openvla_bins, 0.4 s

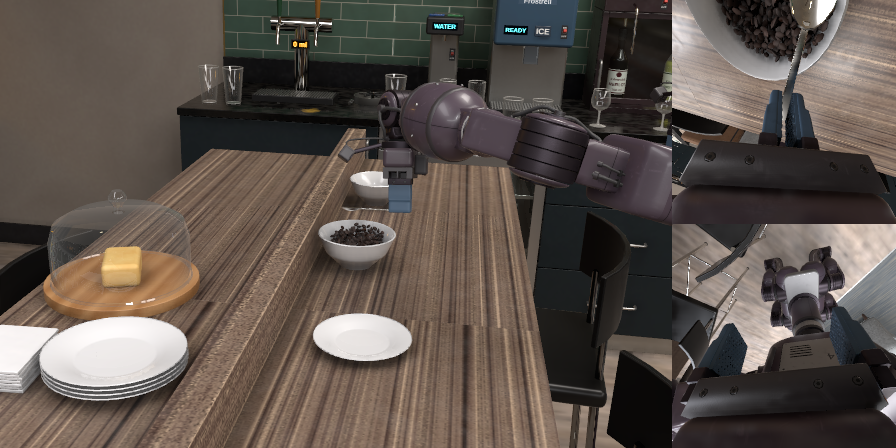R 674 -135 1504, -2 94 33, 81 -18 56, 94. L 117 -33 1441, -1 100 8, 20 -8 98, 9. Camera 552, 2 -94 -34

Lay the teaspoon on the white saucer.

128 128 128 128 128 128 255 121 155 57 147 67 106 0
